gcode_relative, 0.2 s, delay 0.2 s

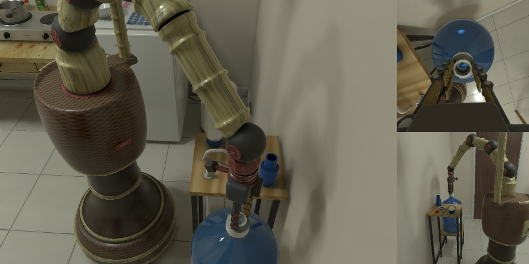R 718 51 106, 1 1 -100, 41 -91 0, 41. Base. Camera 1001 -329 853, -55 48 -69, 66 75 -1

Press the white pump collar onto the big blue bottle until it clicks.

G91 G1 X1.1 Y-0.1 Z0.1 A0.0 B0.0 C0.0 S31.8
